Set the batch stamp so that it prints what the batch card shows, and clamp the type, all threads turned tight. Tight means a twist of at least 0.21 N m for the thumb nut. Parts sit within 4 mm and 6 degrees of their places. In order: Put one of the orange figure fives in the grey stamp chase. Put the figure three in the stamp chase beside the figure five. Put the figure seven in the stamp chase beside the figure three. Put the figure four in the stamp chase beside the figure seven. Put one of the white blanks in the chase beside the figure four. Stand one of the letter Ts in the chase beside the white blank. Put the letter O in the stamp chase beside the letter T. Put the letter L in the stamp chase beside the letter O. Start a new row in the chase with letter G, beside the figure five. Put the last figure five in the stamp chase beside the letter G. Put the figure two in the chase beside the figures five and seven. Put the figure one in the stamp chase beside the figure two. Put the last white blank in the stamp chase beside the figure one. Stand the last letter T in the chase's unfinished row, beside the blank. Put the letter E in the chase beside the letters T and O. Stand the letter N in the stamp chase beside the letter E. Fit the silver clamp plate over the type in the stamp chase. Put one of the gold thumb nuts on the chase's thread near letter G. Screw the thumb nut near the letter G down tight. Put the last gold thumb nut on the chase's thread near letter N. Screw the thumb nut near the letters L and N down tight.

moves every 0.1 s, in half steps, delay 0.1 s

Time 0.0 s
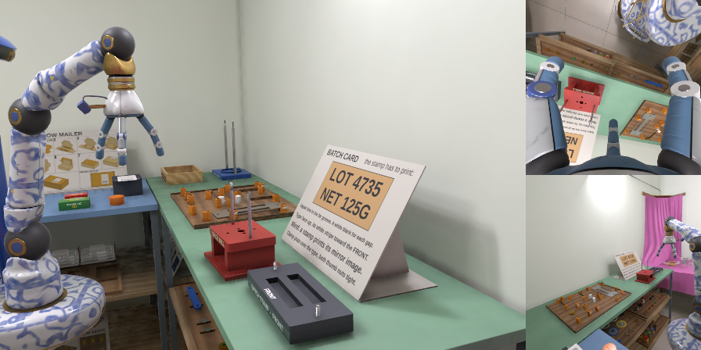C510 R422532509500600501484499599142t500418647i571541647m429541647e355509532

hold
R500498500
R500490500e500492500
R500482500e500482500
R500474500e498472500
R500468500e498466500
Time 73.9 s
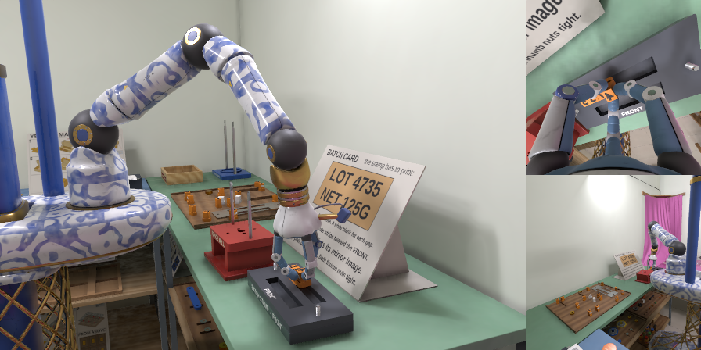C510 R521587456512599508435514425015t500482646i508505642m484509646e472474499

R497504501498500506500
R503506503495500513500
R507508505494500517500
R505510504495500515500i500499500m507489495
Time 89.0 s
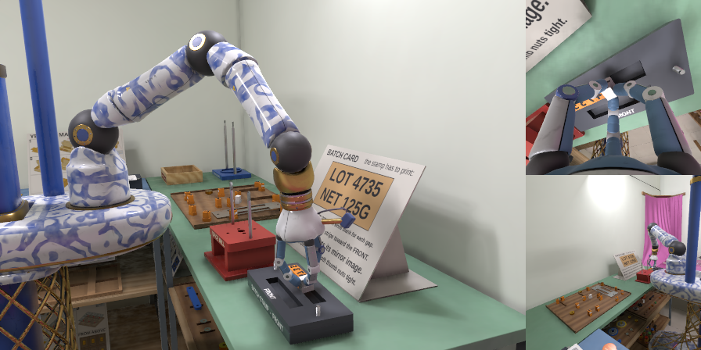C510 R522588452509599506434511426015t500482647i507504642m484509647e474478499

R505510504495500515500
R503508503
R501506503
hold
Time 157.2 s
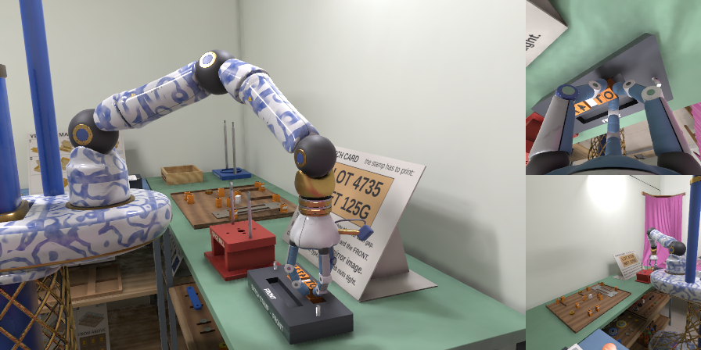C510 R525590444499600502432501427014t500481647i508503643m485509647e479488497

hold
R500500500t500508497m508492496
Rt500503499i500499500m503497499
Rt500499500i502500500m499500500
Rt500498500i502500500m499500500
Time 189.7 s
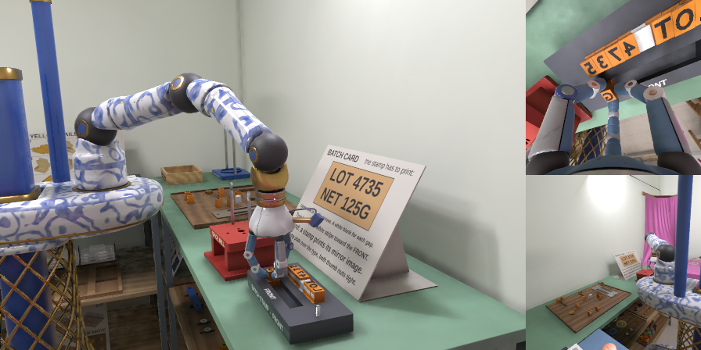C510 R506590465502600506437506423020t500479647i509506643m481511647e458498521

Ri509505503m499500500
Rt500499500i507504503
hold
hold
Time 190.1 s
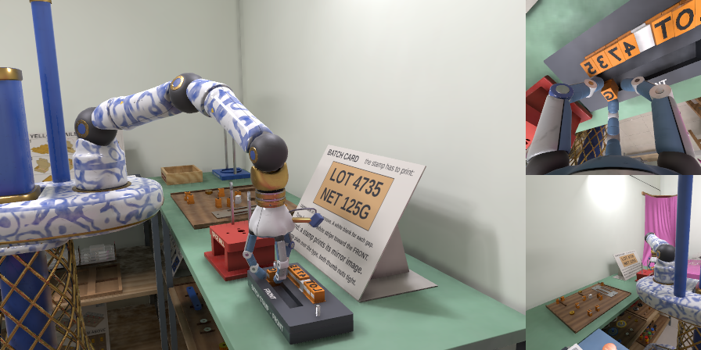C510 R506590465502600506437506423032t500475646i519511646m479512647e458498521

R500482500
R503462503500498500500t500499500i502501500m499501500e500484511
R514450515501492498500
R529446533501484498500
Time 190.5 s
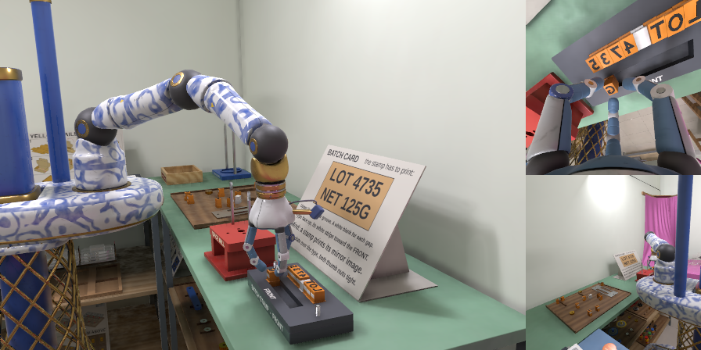C510 R507585466502600506438506422033t500475646i521512646m479512647e458496522

R542438549501472498500
R550432562499466496500
R554430570499462496500
R550430575501460496500
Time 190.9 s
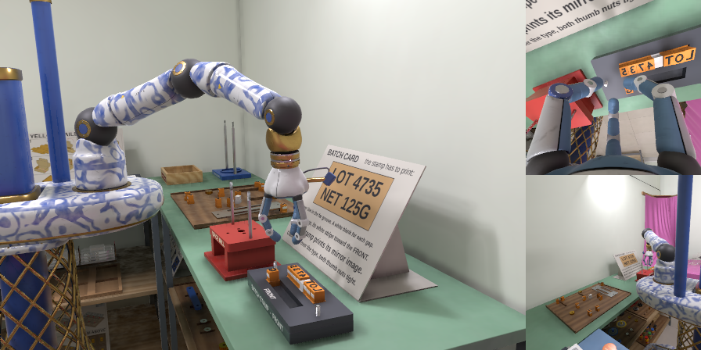C510 R516571477504600506456507411035t500474646i522513646m478513647e459490529

R541432576501458496500
R532436579500456494500
R518448587500454494500
R504464592500450494500
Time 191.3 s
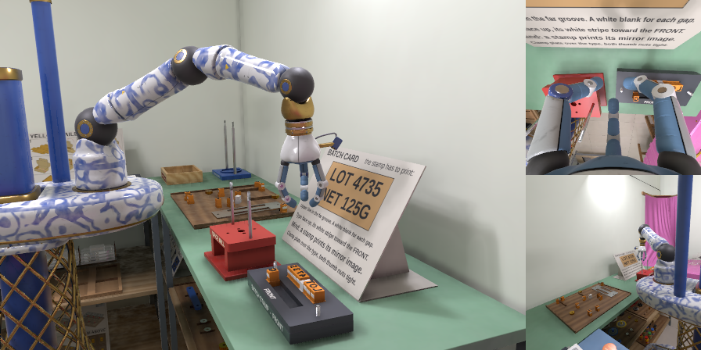C510 R525557494506600507487508401035t500474646i522513646m478513647e458481537

R486486595500448494500
R467506592500448494500
R452518589499452496500
R443526584498454495500e459446549
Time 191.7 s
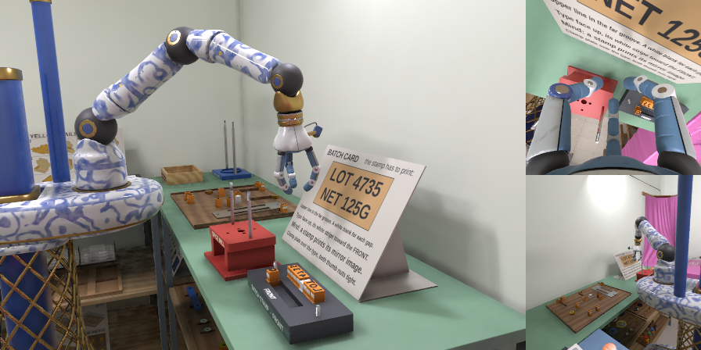C510 R520555514508599509526507404035t500474646i522513646m478513647e452468550

R444526576499460496500
R446524564499466497500
R458518547499474497500
R470512532501482498500
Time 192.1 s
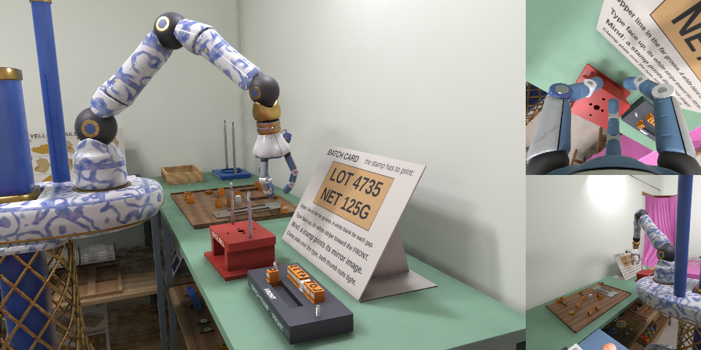C510 R507561531509599510554503416035t500474646i522513646m478513647e442456559

R484506516
R497502503499498502500
hold
R500498500
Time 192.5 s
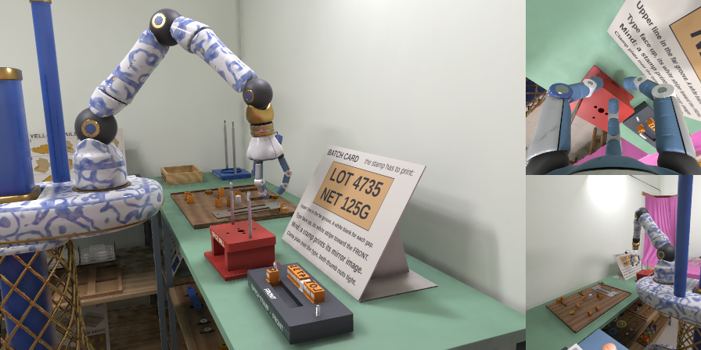C510 R506562533509599510557503418035t500474646i522513646m478513647e441455559

B500501500
B500507500
B500518500
B500530500
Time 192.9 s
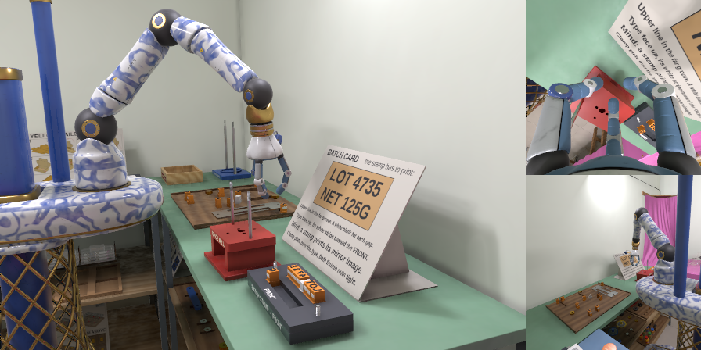C510 R504562536509599510557503418035t500474646i522513646m478513647e439455563

B499539500
B499543500
B500543500
B500539500
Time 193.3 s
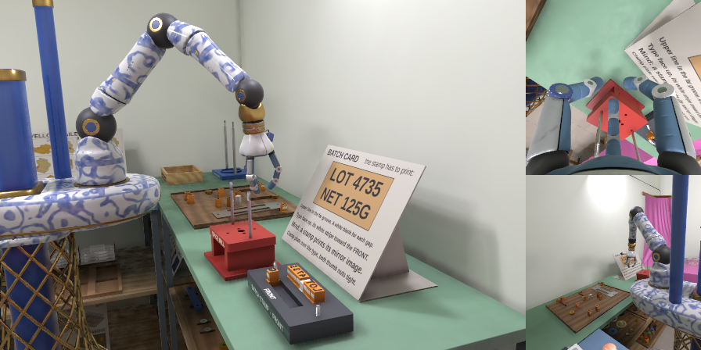C510 R498562553509599510557503418035t500474646i522513646m478513647e433455579

B499530500
B499518500
hold
hold
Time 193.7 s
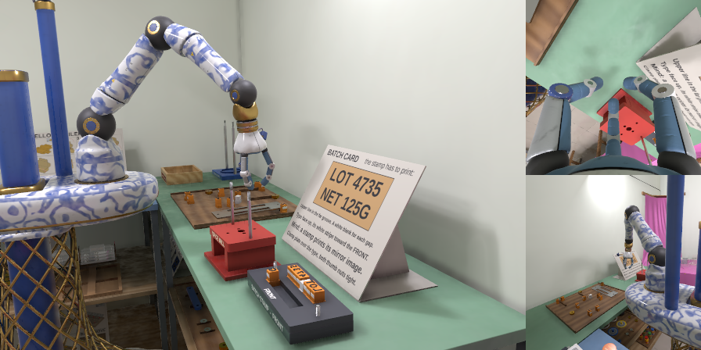C510 R495562561509599510557503418035t500474646i522513646m478513647e430455587

hold
hold
hold
hold
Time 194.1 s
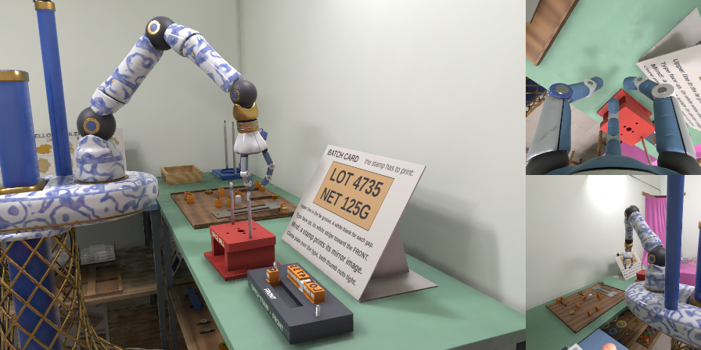C510 R495562561509599510557503418035t500474646i522513646m478513647e430455588

R500502519500496500500
R498506542501490498500
R499510570499484497500
R499512593499478497500
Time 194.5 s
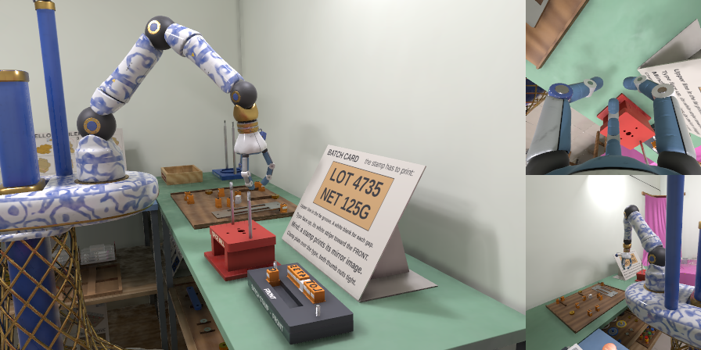C510 R495563569509599510562502422035t500474646i522513646m478513647e429454591

R499516610499474496500
R498518614498474495500
R497516616498472495500
R499516618499472496500
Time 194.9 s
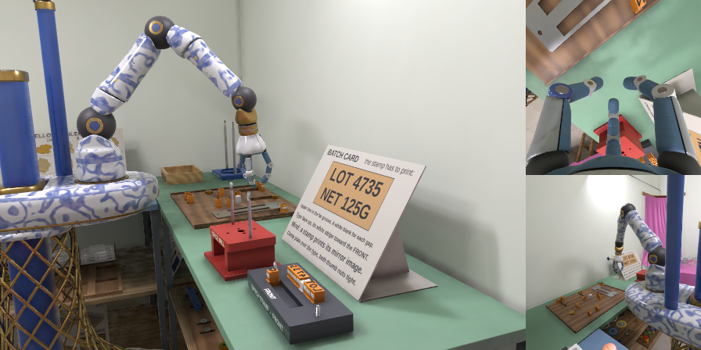C510 R495567594510599510577499436035t500474646i522513646m478513647e427453599

R499516618499472496500
R499516618499472496500
R499518618499472496500
R499518618499474496500
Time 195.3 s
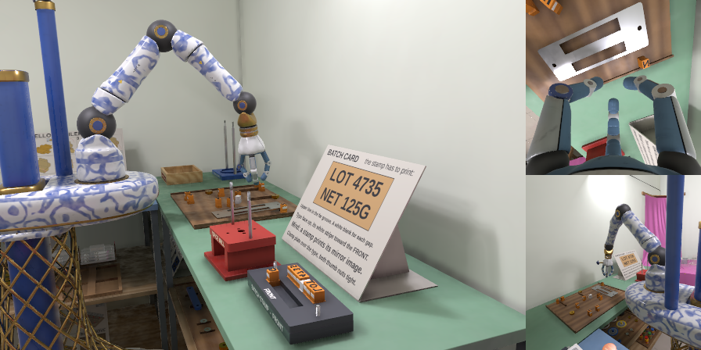C510 R495571620511599511588496453035t500474646i522513646m478513647e426455609

R499516618498474495500
R499516618498472495500
R499518618500472494500
R499518618500472494500
